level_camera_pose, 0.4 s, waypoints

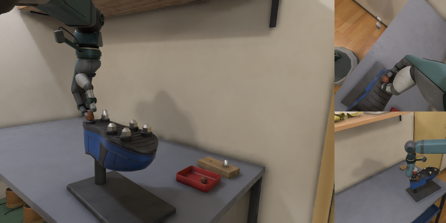R -197 112 601, 41 80 -45, -54 60 59, 13, tips 15 27 124, 16 67 125, 6 44 72. Base. Camera 328, 1 17 98, 100 -4 0
R451528400541580455446560559013t500500500i500500500m500500500 B500500500

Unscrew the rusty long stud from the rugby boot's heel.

R451528400541580456446560559008t500505500i500496500m500500502
